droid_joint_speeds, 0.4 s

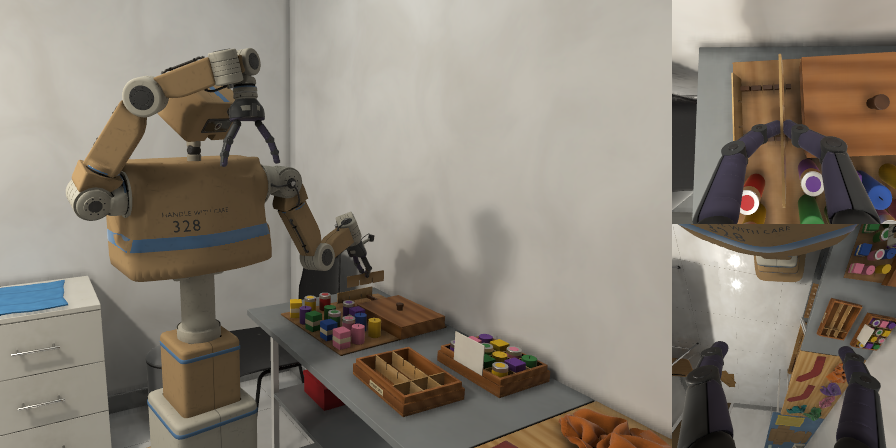R joints 160 -19 -125 51 59 105 -155, 238 57 649, 14 0 -99, 0 100 0, 126, tips 0 -74 146, 0 74 147. L joints 1 22 107 93 43 -92 25, -95 730 148, 3 41 -91, 100 -9 -1, 0, tips 0 5 145, 0 -8 145. Torso joints 620. Base. Camera 1473 -618 781, -78 59 -21, 61 80 1

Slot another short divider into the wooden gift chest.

[0.00, -0.01, 0.01, -0.01, -0.01, 0.00, 0.00, 0.00, 0.000, 0.000, 0.000, 0.000, 0.000, 0.000, -0.28, -0.54, -1.02, 0.69, 0.32, -0.16, 0.78, 1.00, 0.000, 0.000, 0.000, 0.000, 0.000, 0.000, 0.000, 0.000, 0.000, 0.000]
